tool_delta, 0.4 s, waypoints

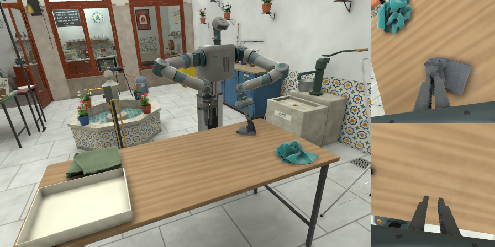R 121 611 1432, 1 100 1, -93 1 -37, 24. L 436 641 1503, 19 85 -49, -97 25 6, 7. Base. Camera 728, -3 39 92, 100 7 0

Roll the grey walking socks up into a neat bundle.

R500500500 L499531498507499524499 B500500500
